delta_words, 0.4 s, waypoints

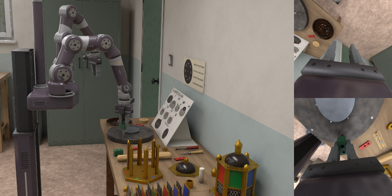R -118 544 1722, 1 100 0, 95 0 -30, 24. L -345 316 2151, 7 100 7, -65 -1 76, 42. Base. Camera 1470, 1 22 98, 100 -3 0

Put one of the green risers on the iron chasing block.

R down 6 tipaway 0 close 24 L right 0
